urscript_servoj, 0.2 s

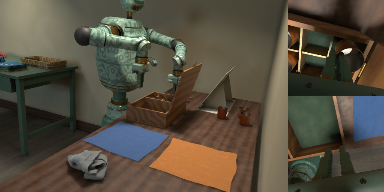R joints 109 87 -112 129 118 -100 75, 327 -380 204, -1 2 -100, -4 -100 -2, 16. L joints 86 -7 -103 68 -121 90 138, 445 -89 109, -1 -1 -100, 100 -2 -1, 5. Torso joints 385. Base. Camera 846 -1551 516, -37 89 -28, 91 40 7
servoj([1.9060, 1.5186, -1.9490, 2.2474, 2.0562, -1.7523, 1.3091]) # right
rq_move(218) # right
servoj([1.4936, -0.1158, -1.7906, 1.1877, -2.1037, 1.5734, 2.4114]) # left
rq_move(244) # left
set_torso([0.385])
set_base([0.000, 0.000, 0.0000])

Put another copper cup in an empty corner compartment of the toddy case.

servoj([1.4517, -0.1257, -1.8069, 1.1556, -2.1200, 1.5380, 2.4149]) # left
